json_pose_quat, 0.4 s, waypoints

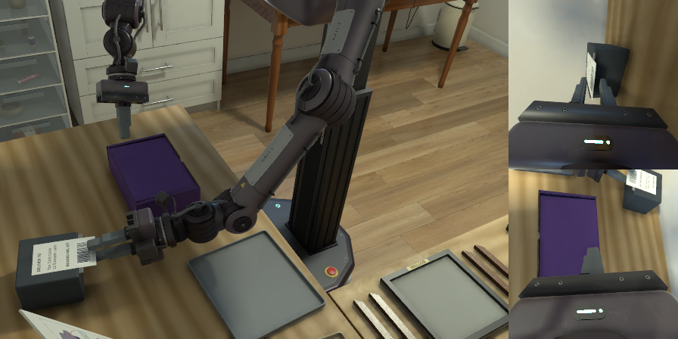R 559 46 939, 21 59 -78, 97 0 26, 0. L 702 315 876, 96 -22 -17, -16 4 -99, 24. Base. Camera 788 1008 1623, -41 -66 -63, -88 48 7
{"right": {"position": [0.559, 0.046, 0.939], "rotation": [0.130, -0.636, -0.697, -0.305], "gripper": 0.000}, "left": {"position": [0.702, 0.315, 0.876], "rotation": [0.403, -0.477, 0.597, -0.503], "gripper": 0.024}, "base": [0.000, 0.000, 0.000]}

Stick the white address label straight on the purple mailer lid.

{"right": {"position": [0.558, 0.045, 0.940]}, "left": {"position": [0.703, 0.315, 0.876], "rotation": [0.402, -0.479, 0.600, -0.500], "gripper": 0.016}, "base": [0.000, 0.000, -0.001]}
